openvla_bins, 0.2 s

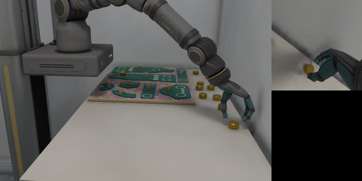R 291 74 825, 0 95 31, 96 8 -27, 39, tips 13 14 105, 18 65 105, 3 65 105. Base. Camera 365, 0 -95 -31

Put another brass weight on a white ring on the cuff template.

128 135 131 128 128 128 124 128 128 128 128 128 128 128 128 128 128 128 128
